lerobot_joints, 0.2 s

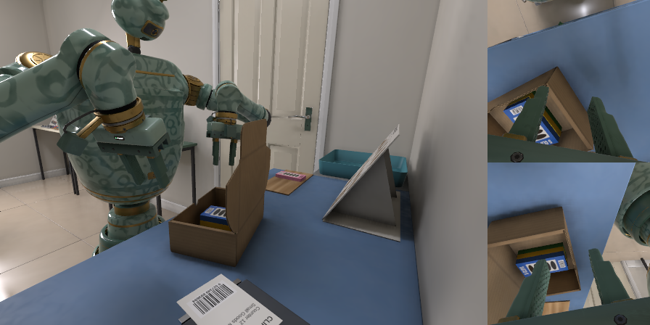R joints 60 50 -36 112 141 -130 -6, 441 -223 184, -11 40 -91, -96 -28 0, 44. L joints 74 36 -67 132 118 -122 102, 373 95 146, 5 -17 -98, 49 86 -12, 44. Torso joints 265. Base. Camera 822 -495 328, -52 82 -24, 84 54 2
{"right_j1.pos": 59.7, "right_j2.pos": 50.5, "right_j3.pos": -35.9, "right_j4.pos": 112.4, "right_j5.pos": 141.0, "right_j6.pos": -129.6, "right_j7.pos": -6.1, "right_grip.pos": 40, "left_j1.pos": 74.4, "left_j2.pos": 36.5, "left_j3.pos": -67.2, "left_j4.pos": 132.0, "left_j5.pos": 117.7, "left_j6.pos": -122.3, "left_j7.pos": 101.9, "left_grip.pos": 40, "t1.pos": 265.1, "forward.pos": 0.0, "left.pos": 0.0, "turn_left.pos": 0.0}

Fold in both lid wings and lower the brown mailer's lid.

{"right_j1.pos": 59.6, "right_j2.pos": 50.5, "right_j3.pos": -35.8, "right_j4.pos": 112.4, "right_j5.pos": 141.0, "right_j6.pos": -129.6, "right_j7.pos": -6.1, "right_grip.pos": 40, "left_j1.pos": 74.4, "left_j2.pos": 36.5, "left_j3.pos": -67.3, "left_j4.pos": 132.0, "left_j5.pos": 117.7, "left_j6.pos": -122.3, "left_j7.pos": 102.0, "left_grip.pos": 40, "t1.pos": 265.0, "forward.pos": 2.6, "left.pos": -5.6, "turn_left.pos": 4.5}
